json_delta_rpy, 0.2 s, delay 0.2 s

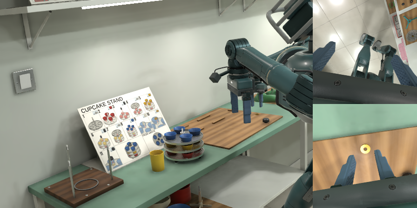R 182 -652 66, -1 1 -100, -87 49 1, 38. L 311 269 302, 0 0 -100, 26 -97 0, 110. Base. Camera 366 1520 689, 16 -95 -26, -98 -14 -10

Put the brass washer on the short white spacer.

{"right": {"position": {"x": -0.3, "y": -0.3, "z": -14.0}}}
